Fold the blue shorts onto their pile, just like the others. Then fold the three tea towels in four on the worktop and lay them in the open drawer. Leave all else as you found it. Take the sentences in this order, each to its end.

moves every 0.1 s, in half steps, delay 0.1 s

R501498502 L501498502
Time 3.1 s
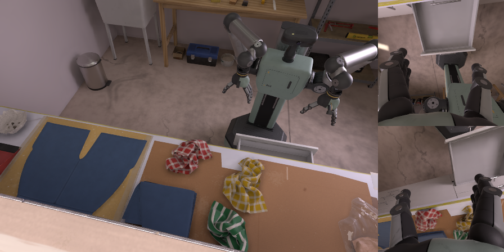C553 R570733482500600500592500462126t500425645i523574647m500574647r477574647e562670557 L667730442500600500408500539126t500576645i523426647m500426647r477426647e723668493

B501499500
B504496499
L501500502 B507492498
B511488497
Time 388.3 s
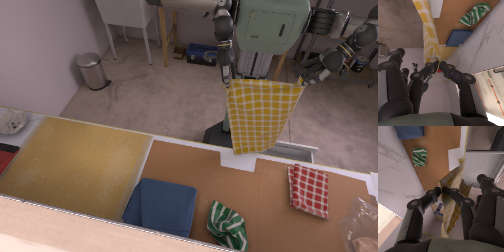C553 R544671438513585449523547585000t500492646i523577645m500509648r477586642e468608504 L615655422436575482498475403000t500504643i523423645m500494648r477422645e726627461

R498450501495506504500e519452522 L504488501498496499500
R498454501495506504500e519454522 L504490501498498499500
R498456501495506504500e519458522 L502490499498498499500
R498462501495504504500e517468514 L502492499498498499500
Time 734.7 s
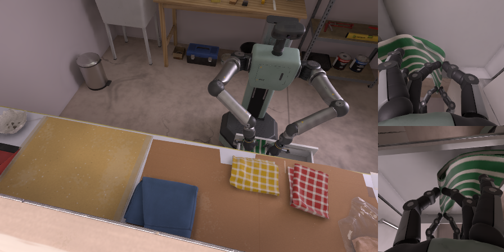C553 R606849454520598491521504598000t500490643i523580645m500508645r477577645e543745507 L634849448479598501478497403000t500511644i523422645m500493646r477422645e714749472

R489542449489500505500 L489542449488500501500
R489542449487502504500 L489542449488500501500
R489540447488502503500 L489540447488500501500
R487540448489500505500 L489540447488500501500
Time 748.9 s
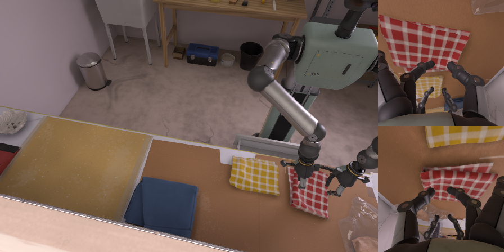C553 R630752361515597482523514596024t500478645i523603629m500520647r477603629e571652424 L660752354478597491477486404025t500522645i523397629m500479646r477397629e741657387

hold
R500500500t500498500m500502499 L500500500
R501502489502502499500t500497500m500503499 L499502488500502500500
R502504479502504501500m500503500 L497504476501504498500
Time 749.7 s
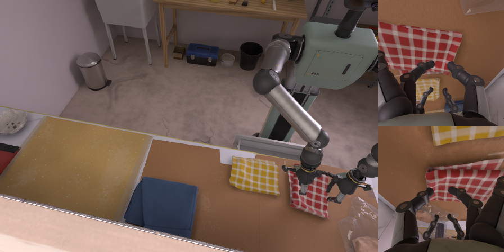C553 R630754354514598484527512596030t500475645i523603629m500523647r477603629e577655420 L659754346481598494473489404025t500522645i523397629m500479646r477397629e734658386

R503524462505508503500 L493524456503508495500
R503528466507508502500 L494526460503508497500
R503532468506510500500 L495532462505508496500
R504536470506510500500 L496536466505506496500
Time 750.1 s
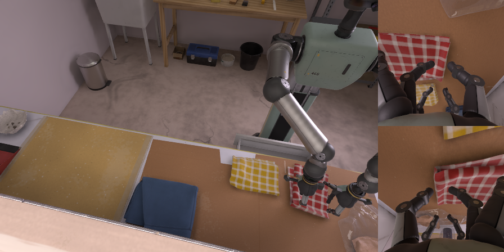C553 R631761344513599489534506594030t500475645i523603629m500523647r477603629e591662414 L657761334484599499466494406025t500522645i523397629m500479646r477397629e716664386

R504530478504506501500 L495530474501506498500
R504520486502504499500 L497520484499504498500
L501506496499502498500
R501500502
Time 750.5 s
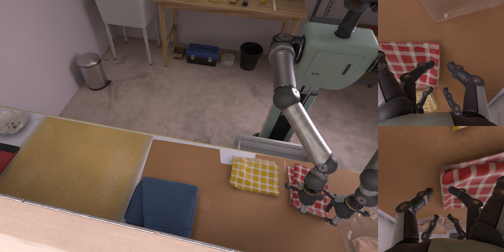C553 R632767339512599492538503592030t500475645i523603629m500523647r477603629e599667412 L656767329486599502462497408025t500522645i523397629m500479646r477397629e706670389

hold
hold
hold
hold
L504500505
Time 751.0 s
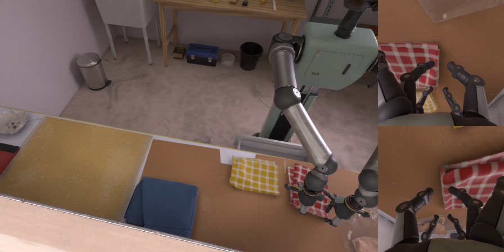C553 R632767339512599491538503592030t500475645i523603629m500523647r477603629e599668412 L656767328486599502462496408025t500522645i523397629m500479646r477397629e706670389

hold
hold
R499498504
R500502506 L502502508
R498506507 L503506510
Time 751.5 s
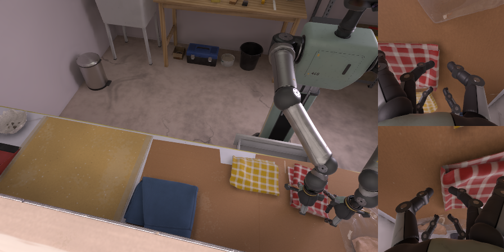C553 R632767339512599491538503592030t500475645i523603629m500523647r477603629e599668412 L656767329486599502462496408025t500522645i523397629m500479646r477397629e706670389

R498512509 L503512512
R499516511 L503516512
R500518513 L503516510
R499516511 L501516510
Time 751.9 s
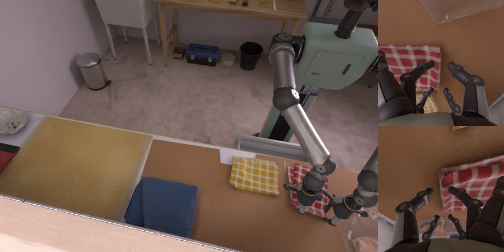C553 R632770340512599491538503592030t500475645i523603629m500523647r477603629e598669412 L657770330486599502462496408025t500522645i523397629m500479646r477397629e707671388

R500516508 L501518510
R502516508 L503516510
R502514508 L503512510
R500510506 L502510508
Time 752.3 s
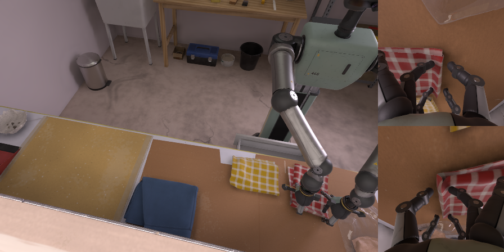C553 R632774341512599491538503592030t500475645i523603629m500523647r477603629e598671412 L657774331486599502462496408025t500522645i523397629m500479646r477397629e707674388

R500504506
Rm500501500
hold
hold
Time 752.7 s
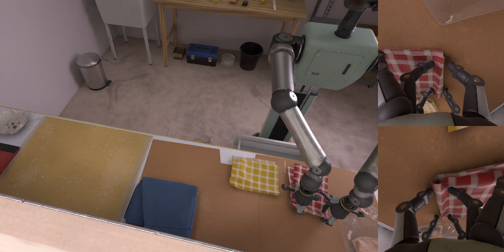C553 R632775342512599491538503592029t500475645i523603629m500522646r477603629e598672413 L657775331486599502462496408025t500522645i523397629m500480646r477397629e707674388

Rt500503500m500497500 Lt500497500m500503500
Rt500505500m500496500 Lt500495500m500504500
Lt500495500
Rt500505500m500496500 Lt500495500m500504500
Rt500505500m500496500 Lt500495500m500504500
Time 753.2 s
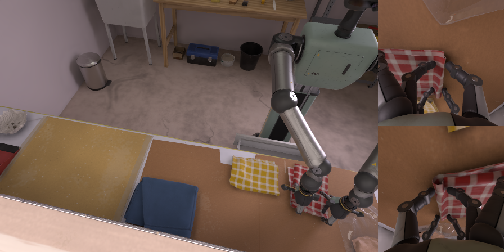C553 R632775342512599492538503592023t500479645i523603629m500519646r477603629e598672413 L657775331486599502462496408018t500518645i523397629m500483646r477397629e707674388

Rt500505500 Lt500495500m500504500
Rt500505500m500496500 Lt500495500m500505500
Rt500505500m500496500 Lt500495500m500505500
Rt500505500m500496500 Lt500495500m500505500
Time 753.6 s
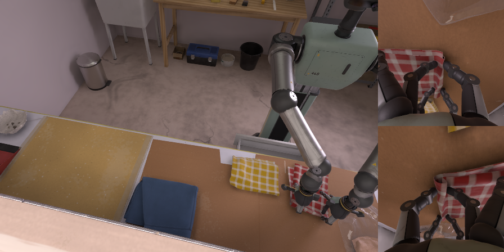C553 R632775342512599491538503592014t500485645i523603629m500516646r477603629e598672413 L657775331486599502462496408008t500512645i523397629m500487647r477397629e707674388

Rt500505500m500495500 Lt500495500m500505500
Rt500505500 Lt500495500m500506500
Rt500506500m500499500 Lt500495500
Rt500504499 Lm500503499
Rt500510495i500498502m500484494r500498502 Lt500489495i500502502m500517492r500502502
Rt500519490i500494505m500471486r500494505 L502502506t500481490i500504504m500530484r500506505
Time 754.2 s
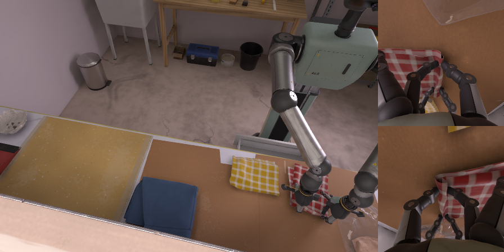C553 R632775342512599491538503592012t500488646i523603629m500517647r477603629e598672413 L657775331486599502462496408003t500509646i523397629m500488648r477397629e707674388

Rt500524486m500462478 Lt500475485i500506505m500539475
Ri500494505m500468481r500494505 Li500506505r500506505
Ri500494505r500494505 Li500506505r500506505
Ri500494505m500470483r500494505 Li500506505r500506505
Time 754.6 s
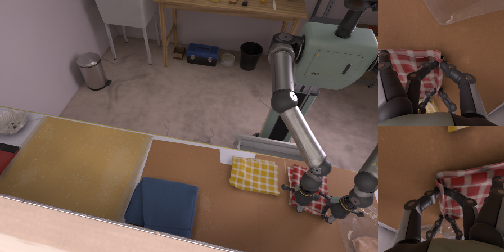C553 R632775342512599491538503592001t500491644i523597634m500510644r477597634e598672413 L657775331486599502462496408000t500507645i523403634m500489648r477403634e708674388

Ri500493505r500493505 Li500507505r500507505
Li500506504
hold
Ri500497502r500498501 Li500504503r500502501
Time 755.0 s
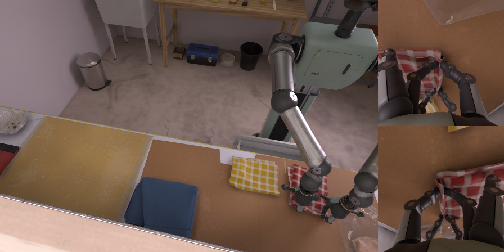C553 R632775342512599491538503592001t500491644i523589640m500510644r477589640e598672413 L657775331486599502462496408000t500507645i523411640m500489648r477411640e708674388

Ri500497502r500498501 Li500504503r500502501
Rr500497502 Li500503502r500503501
Rr500497502 Li500499499r500503502
Lr500504502
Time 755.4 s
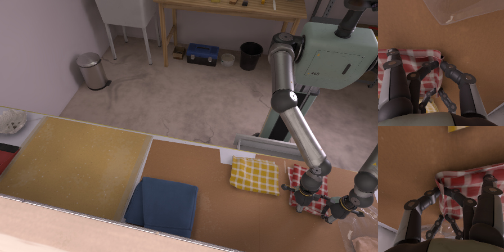C553 R632775342512599491538503592001t500491644i523586642m500510644r477587641e598672413 L657775331486599502462496408000t500507645i523415642m500489648r477414642e708674388

Rr500499500 Lr500504502
Lr500502501
Lr500502501
Rr500497501 Lr500502501
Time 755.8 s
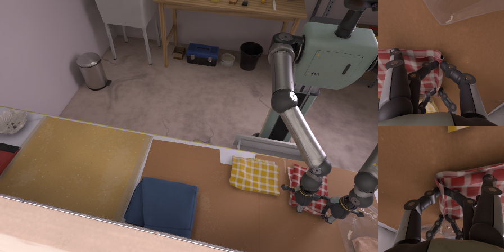C553 R632775342512599491538503592001t500491644i523586642m500510644r477585642e598672413 L657775331486599502462496408000t500507645i523416643m500489648r477418643e708674388

Rr500496502
Rr500495502
R499494502r500496502 L501496504r500502500
R499486504r500496501 L502486506
R502474506r500498501 L504472507r500502501
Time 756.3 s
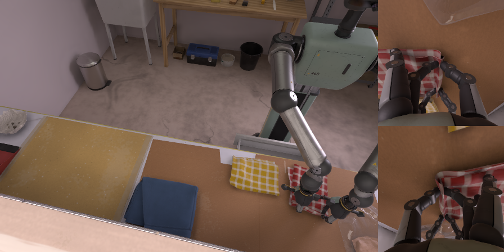C553 R632775342512599491538503592001t500491644i523586642m500509644r477580644e597672413 L657775331486599502462497408000t500507645i523416643m500489648r477420644e708674388

R503460510 L505460511
R504452513 L506454515500498500500
R503454516500498500500 L505454517501498502500
R504456520 L506456519501498502500
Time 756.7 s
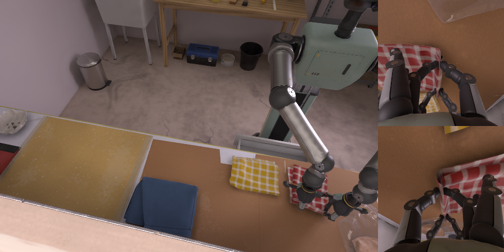C553 R632767343512599491538503592001t500491644i523586642m500509644r477578645e594667413 L657768333486599502462496407000t500507645i523416643m500489648r477422645e713668387

R504458522499498498500 L507458523501498502500
R505458526499498498500e479468508 L507458529
R505460530499496498500 L508458533500498500500
R504464528 L507464531502496501500
